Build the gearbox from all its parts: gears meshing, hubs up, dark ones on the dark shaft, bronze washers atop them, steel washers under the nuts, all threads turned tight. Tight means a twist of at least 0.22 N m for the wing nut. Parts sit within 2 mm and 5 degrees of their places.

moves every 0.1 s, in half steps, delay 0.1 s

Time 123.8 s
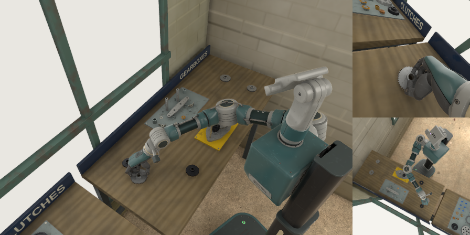C547 R460775411502597476401500490012t517528607i517565608m507544568r490540561l479540555e558720460

Rm500500497r500501497l500501498
R502496498
R502488498m500500497l500501498
R504480500
R513466508m500501498r500501499l500501499
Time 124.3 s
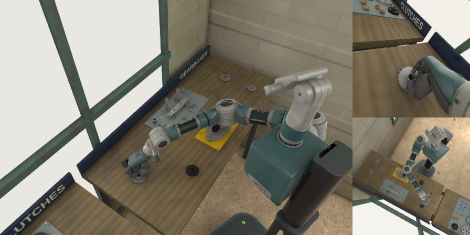C547 R460774411503597476401500490012t517528607i517564608m507544564r490541557l479541552e558720460

R527458519e517476536
R549448538500498500500e536472560
R571446552r499501499e558476577
R585444564e571478584
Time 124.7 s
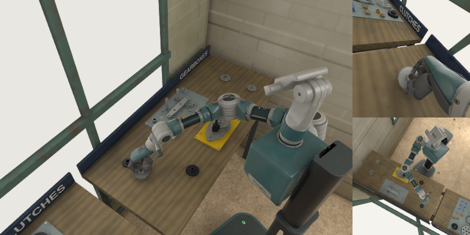C547 R464767415503597476401500489012t517528607i517564608m507545562r490541557l478542551e562716467

R589448566e576474579
R589450566
R589454566
R589456566
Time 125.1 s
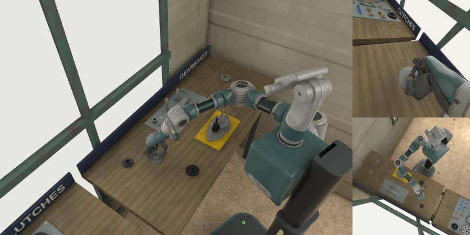C547 R481757428502597476401500489012t517528607i517565608m507545562r490542556l478542551e577711483

R589456566500498498500
R589456566e599478548
R591460565e598476540
R591462567500498500500e603480534
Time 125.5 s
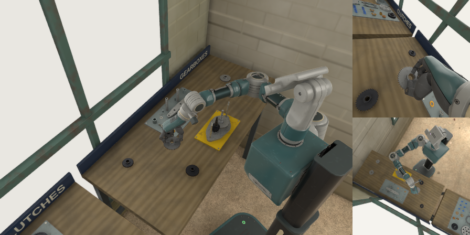C547 R499749441503597476401500488012t517528607i517565608m507545562r490542556l478542551e596707494

R589462568e604486525
R589464568e607488519
R589466566500498498500e602486511
R591468567e603484505
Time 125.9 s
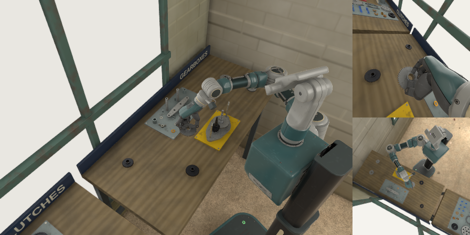C547 R517742455502597476401499488012t517528607i517565608m507545562r490542556l478542551e617704499

R591470567e607486499
R591474569e602494491
R591478569e601492485
R591486569e596494480
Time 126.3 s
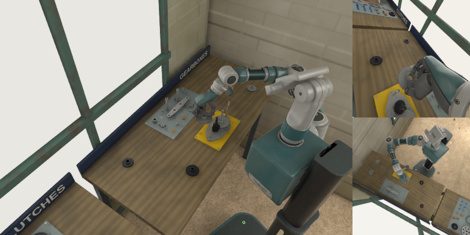C547 R535736469503597476401500487012t517528607i517565608m507545562r490542556l478542551e638701499

R589492568500498500500e592498475
R580508561e575500474
R567524550
R540534529
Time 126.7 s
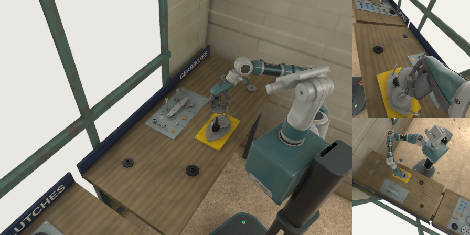C547 R553735483503597476401499486012t517528607i517565608m507545562r490542556l478542551e656701494

R517528510
R502516498
R500504498
hold
